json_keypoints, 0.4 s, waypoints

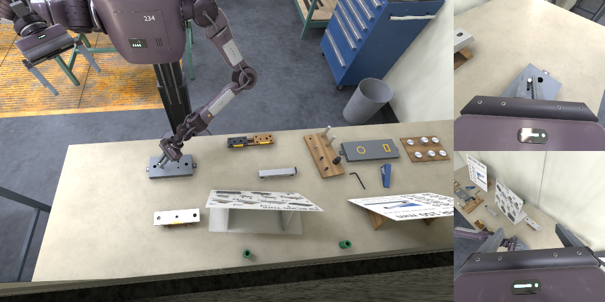R 451 -128 1477, 57 49 -65, 69 -72 6, 110. L 449 -41 925, 42 -65 -63, -84 -55 0, 9. Base. Camera 938 216 1922, -47 6 -88, 9 100 2
{"right": {"points": [381.9, -187.3, 1555.5, 405.9, -81.3, 1472.9, 495.7, -175.0, 1481.1]}, "left": {"points": [398.0, 37.1, 1001.2, 436.6, -48.5, 925.0, 460.7, -32.8, 925.0]}, "base": [0.0, 0.0, 0.000]}

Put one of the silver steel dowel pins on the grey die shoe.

{"right": {"points": [381.5, -187.2, 1555.5, 405.6, -81.3, 1472.8, 495.4, -174.9, 1481.3]}, "left": {"points": [397.5, 39.1, 1000.5, 439.7, -44.1, 924.3, 456.5, -33.2, 924.3]}}
